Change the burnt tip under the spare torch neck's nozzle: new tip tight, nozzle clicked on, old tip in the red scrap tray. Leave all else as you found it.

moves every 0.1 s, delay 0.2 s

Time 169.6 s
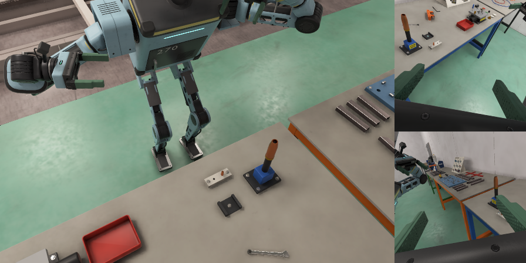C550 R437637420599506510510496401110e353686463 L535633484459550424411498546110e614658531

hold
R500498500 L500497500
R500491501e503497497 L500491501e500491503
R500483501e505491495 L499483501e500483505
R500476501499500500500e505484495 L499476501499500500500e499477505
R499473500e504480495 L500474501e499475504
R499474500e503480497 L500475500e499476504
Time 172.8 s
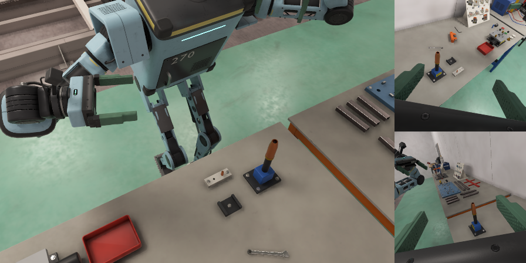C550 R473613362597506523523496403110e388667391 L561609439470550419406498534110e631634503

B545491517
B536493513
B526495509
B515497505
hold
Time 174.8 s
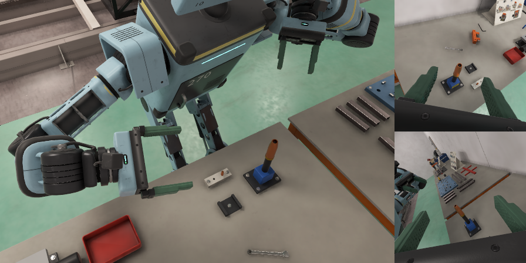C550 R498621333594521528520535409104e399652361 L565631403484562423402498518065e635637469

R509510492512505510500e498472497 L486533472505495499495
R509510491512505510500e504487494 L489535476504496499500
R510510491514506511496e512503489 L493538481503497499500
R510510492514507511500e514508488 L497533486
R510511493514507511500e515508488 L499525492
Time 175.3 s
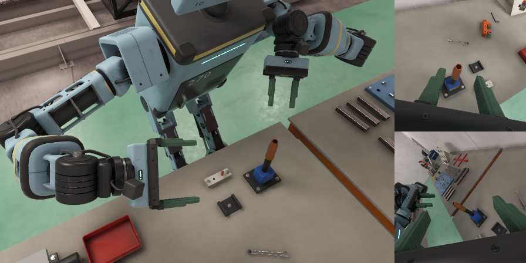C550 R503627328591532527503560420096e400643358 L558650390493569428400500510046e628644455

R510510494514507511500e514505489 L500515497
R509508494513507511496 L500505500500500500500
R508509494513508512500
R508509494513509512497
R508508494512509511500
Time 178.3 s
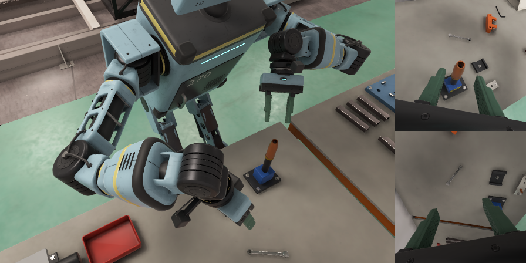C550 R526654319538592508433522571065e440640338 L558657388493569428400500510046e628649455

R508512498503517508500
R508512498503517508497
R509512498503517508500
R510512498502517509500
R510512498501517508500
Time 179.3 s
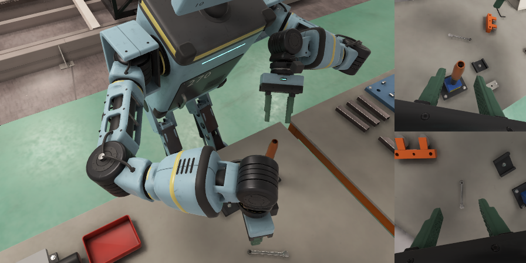C550 R536668316509600501489500599058e461637336 L558657388493569428400500510046e628649455

R506512500499509503500
R506511500499508503503e517522503
R507520502500507504500e522542508
R509537504500506503495e522551512
R509546505500504502500e515545513
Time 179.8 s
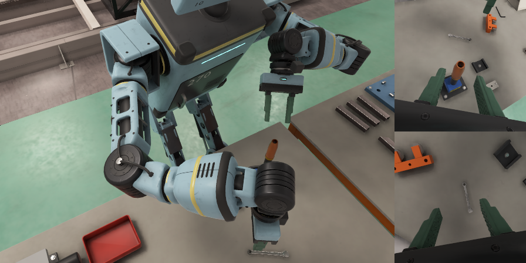C550 R539674316503600500505500600061e467641337 L558658388493569428400500510046e628649455

R508550506500502501500e507534511
R507543506
R506532505
R504519503
R502508501
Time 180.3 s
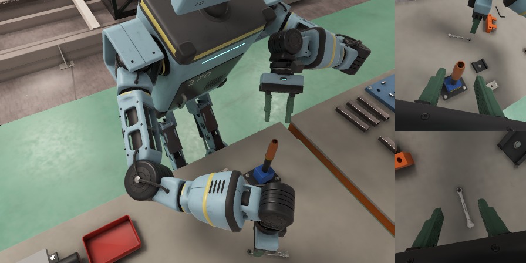C550 R544698319500600500511500599056e474663343 L558657388493569428400500510046e628649455

hold
hold
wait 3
R504508499500499500491 L499508495
R509517498500498500478 L499517490
R513526498500497501500 L498525486
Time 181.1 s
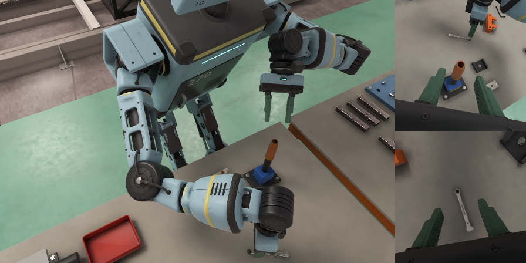C550 R545700319500600500511500599056e474664343 L558658387493569428400500510046e628650455

R514528497500497500493 L498528484
R512527498500497500500 L498529484
R508522498 L498526484
R505517500 L498521487e496510498
R501512500 L499517489e497506498
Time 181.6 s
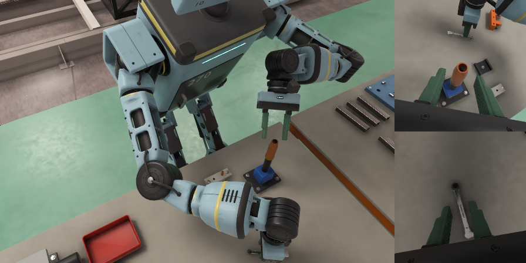C550 R551713318500600500506500600028e481667347 L557672380493569428400500510046e625659455

R500506500 L499513490
R500505500500499500500 L500511491
L500507494
hold
L501500499
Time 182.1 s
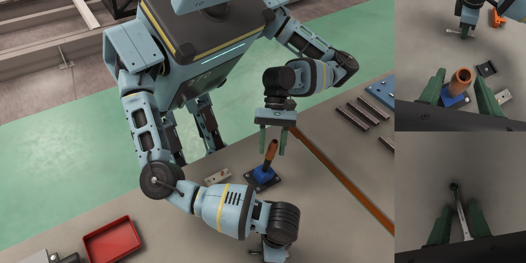C550 R552716318500600500505500600028e481668347 L556680374493569428400500510046e623662454

L501500499500500500460
L501500499500500500460
L500500499500500500460
L500500499500500500472
hold
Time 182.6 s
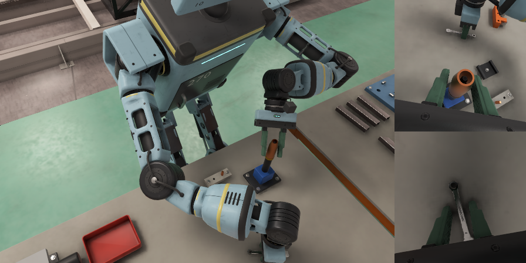C550 R552716318500600500505500600028e481668347 L556680374493569428400500510028e623662454

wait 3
R500504500500500500472 L500495500
R500502500 L500489500
L500480500
L500471500
L500467500
L501465500
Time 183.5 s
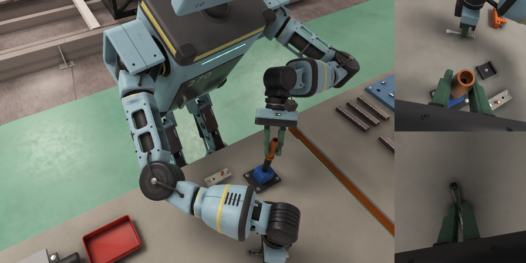C550 R552716318500600500505500600008e481669347 L556674374493569428400500510025e623659452

L507464497500499500500
R500501500 L514468493e504477499
R500493500 L529480486500498500500
R500484502500499500500 L542494479500497500500
R502475508500496500500 L547510477500496500500
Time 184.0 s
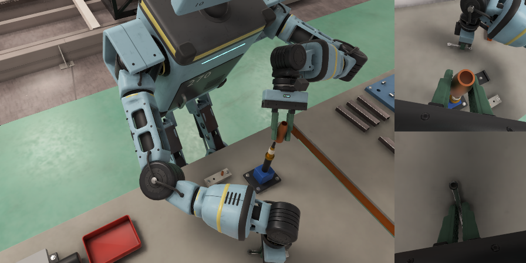C550 R552716318500600500505500600008e481668347 L560656372494569428400500509025e625648450

R504471515500492500500 L545520478500496500500
R505466523500487500500 L540531481500496500500
R506463528500483501500 L534540484500496500500
R507461531501482501500e505484495 L531544485500496500500
R507462532501482500500e504474492 L530545485499496500500e500518511
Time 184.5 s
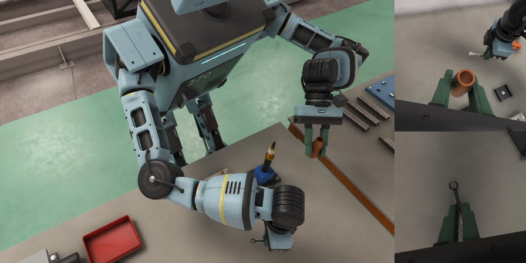C550 R553701326501600499490501599008e481663345 L584666361499569428400500502025e628655459

R507462532501482500500e502464490 L530545486499496500500
R507461532501481500500e504458491 L529544486499496500500
R507464534501481500500e506458494 L528545486500496500500
R508466535501482500500e506457497 L526543487500496500500
R509471537501482500500e508458500 L520538490
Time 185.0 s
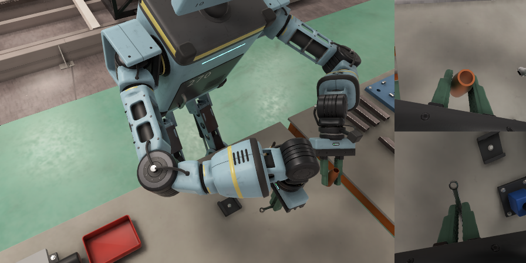C550 R557681343500600500457500590008e483645341 L600691353504569428400500494025e627665463

R509475539501482500500e509459503 L512533494
R509480541500482500500e511460506 L505529497499499499500
R509484542500482500500e515467509 L501526499
R510490544501482500500e518482510 L499520501500500500500
R510492542501483500500e519492510 L500512500
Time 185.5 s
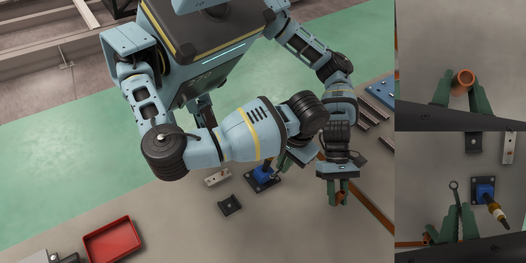C550 R560668362500600499432500573008e487627342 L608708349506569428400500491025e625670463

R507497534500487500500
R505499524500491500500 L499502500
R503500512501495500500
R501500504
hold
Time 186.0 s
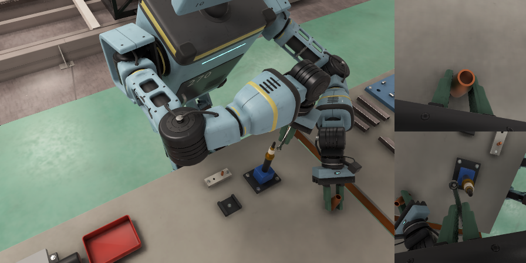C550 R564665381500600499415500552008e496622347 L607714349506569428400500491025e623673464

hold
R498500507500500499500
R496500514 L500501500
R495502515501500499500
R497505511 L500502500
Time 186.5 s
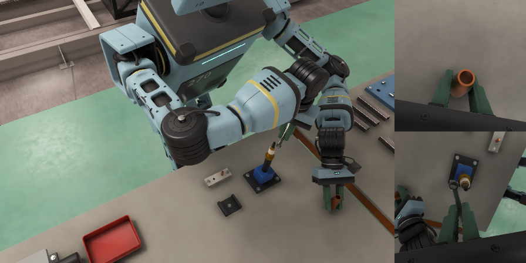C550 R564665385500600500414500551008e497622347 L607714349506569428400500491025e623673464

R499508505
R500508502
R500507500
R500506500
hold
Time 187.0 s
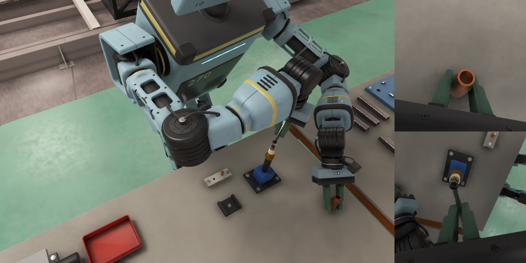C550 R563669388501600501414500551008e497624347 L607714349506569428400500491025e623673464

hold
hold
R500501500 L500501500
R500502500 L500501500500500500521
R500503500
R499503500500499500500
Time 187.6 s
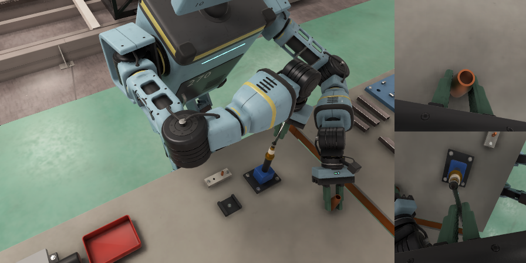C550 R562670388501600501414500551008e497625347 L607714349506569428400500491026e623673464

R497501501500493500500
R496500502500486500500
R495500502500483500500
R494500502500483500500 L500499501
R494500502500483500500 L500491505
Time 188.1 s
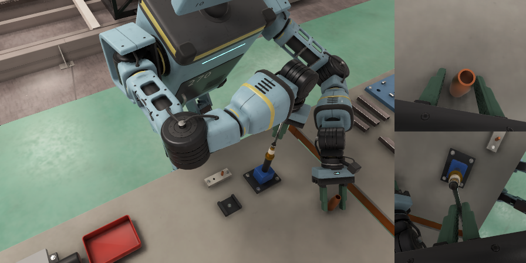C550 R561671389501600501407501536008e496626346 L607714349506569428400500491046e623673464

R493500501500482501500 L499482510
R493500501500481501500 L498473513
R493500501500481501500 L499470516
R493500500500482500500 L499469517501502497500
R493500500500482500500 L500471517501505494503
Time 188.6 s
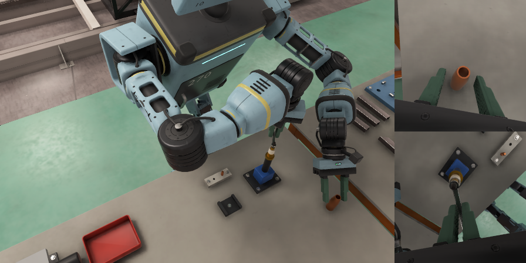C550 R558671389501600501400501505008e495626345 L607704355507569427400500491046e627670468

R493500499500482500500 L501475514501508490500
R494500499500483501500 L502482511501510487494
R494500498500484501500 L503486509502511486500e508482506
R494500498500484500500 L504489508502512485495
R494501498500483500500 L503490507502512485500
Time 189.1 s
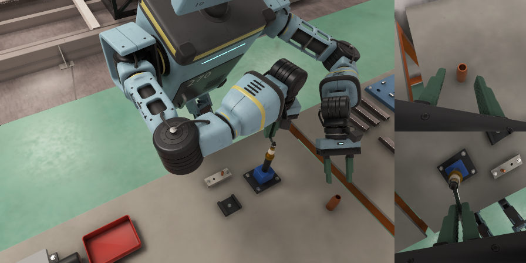C550 R555671389501600501404501473008e492628344 L608692362509569428402519506043e632662473

R494501497500483500500 L503492508502511486500
R495500497500483500500 L503490507502511486500
R495500497500486501500 L503490507502512485497
R499500499500496501500 L503490507502512485507
R502500501500507500500 L504490508503511486500
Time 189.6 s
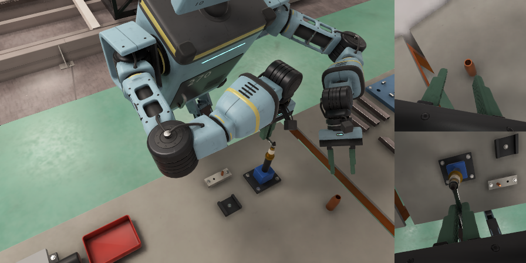C550 R552671388501600501417502445008e489629343 L609687366512568428415544528039e635655476

R502499501500508500500 L504490508503511486500
R501498500 L503490508503511485500
L503490507503512485500
L503490507502512486496
L503491507502511486500
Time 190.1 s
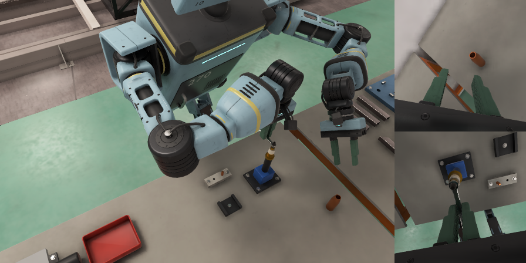C550 R552670388501600502413501451008e490628343 L611681370515568428438563547039e637648479

L503490508503511485495e503485505
L504490507504511485505
L504490507504511486500
L503491508503511486500
L504490508503511485500
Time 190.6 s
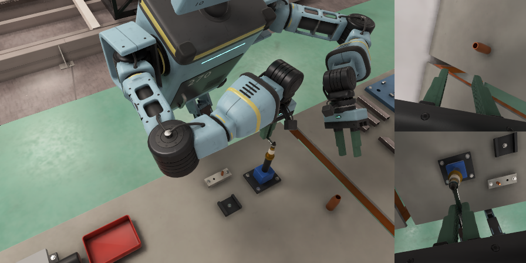C550 R552670388501600502413501451008e490628343 L613676374518567428465572559036e638643482

L503490507504511485500
L503490507504511486496
L504491508504511486500
L504490508504511486500
L503490507504511485500
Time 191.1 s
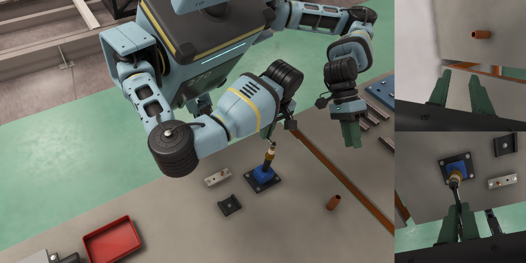C550 R552670388501600502413501451008e490628343 L615671378522567429501573569030e639636486

L503490507504511485500
L503490507504511486500
L503490508504511486496e500486508
L504490508505511486500e500486508
L504490507505511486500
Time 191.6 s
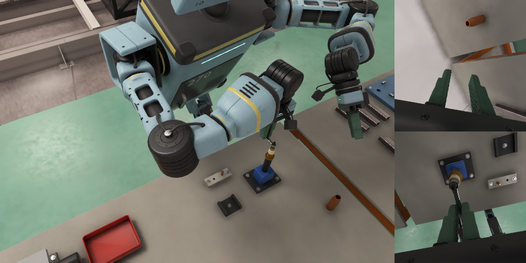C550 R552670388501600502413501451008e490628343 L617665382525566429535563570026e640631490

L503491507505511485500
L503491507504511486500
L503491506504509488500
L502494505504507490503
L501496503502504494500
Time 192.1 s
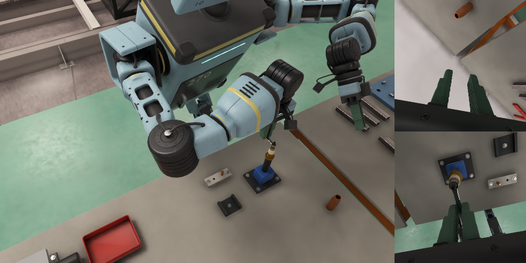C550 R552670388501600502413501451008e490628343 L619660386527565429562544565026e640626494

L501499501501501498495
L500500500500500500500
hold
hold
hold
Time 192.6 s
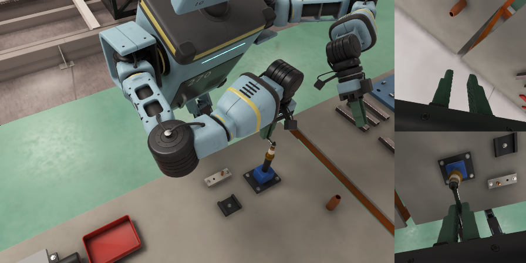C550 R552670388501600502413501451008e490628343 L619659387528565429567540563024e639626494

R500498500
R500496499 L499500499
R500493499 L491501498504501500500
R500490499 L480503497509503500500
R499484498499500499500e498483501 L469504494513504501500
R498478495e494473501 L462505493516505501500e491482460
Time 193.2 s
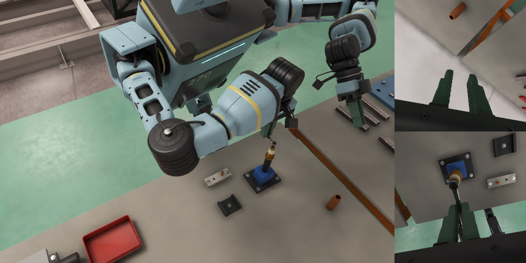C550 R552667388501600502413501451008e490627343 L615660386527569433568536564024e639624490

R494475486496500497500e485475498 L459504494517506501500
R490475474493500494500e476484494 L459504494517506502500
R486477462491500491500e466488491 L459505493517507502500
R484476455489500490500 L459504493517507502500
R483475452487500490500 L458503494517507503500
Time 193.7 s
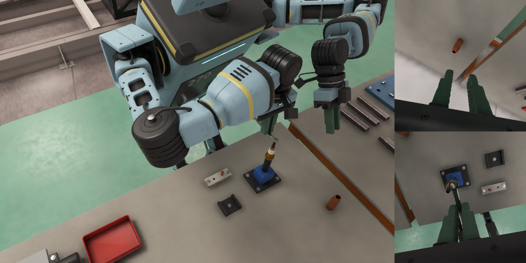C550 R549655377509599492413504451008e480616341 L594662383518587454574518565024e633616468

R483474452487500490500 L458504495516507504500
R483474452487500489500 L459504494516508504500
R482474452487500489500 L459503494516508504500
R482475452488500489500 L459503494516508505500
R482474453488500489500 L461503495515507505500
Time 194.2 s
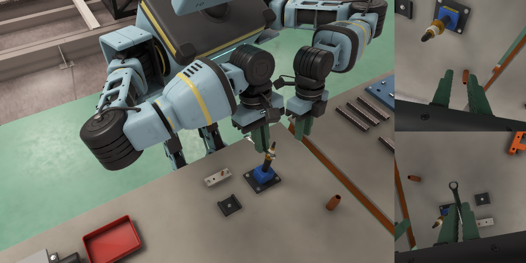C550 R540642351529591470415510449008e457614338 L572664380508598481582505557024e620613447

R482474453487501490500 L469502496512506504500
R482474453487501490500 L477501497508504503500
R483475454488500490500 L488501498504502502500e490499491
R484476458489500490500
R488481467491500492500
